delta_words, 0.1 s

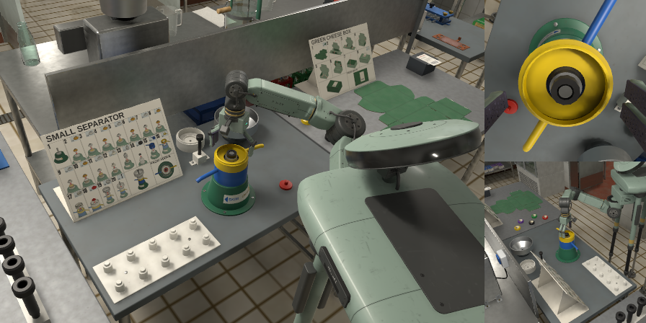R 35 910 1121, 0 100 0, -92 0 39, 120. Base. Camera 1130, 5 65 76, 100 -8 0

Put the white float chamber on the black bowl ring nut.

R right 0 B507502500
